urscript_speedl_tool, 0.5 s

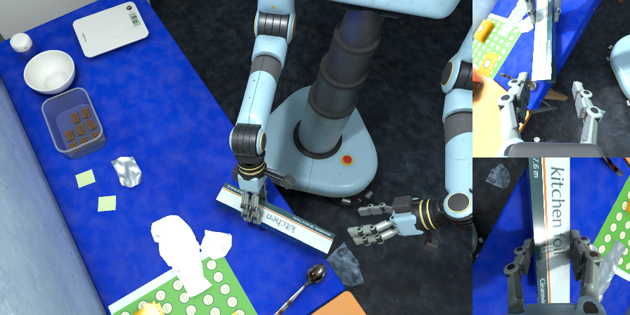R 49 1013 304, 13 89 -43, -42 -35 -84, 55. L 282 937 247, -73 68 6, 43 38 82, 66. Camera 1070, -1 91 41, 100 1 0

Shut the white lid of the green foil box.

speedl(in_tool([-0.087, 0.067, -0.089, -0.04, -0.06, 0.13]), a=5) # right
rq_move(143) # right
speedl(in_tool([0.000, 0.000, 0.000, 0.00, 0.00, 0.00]), a=5) # left
rq_move(93) # left
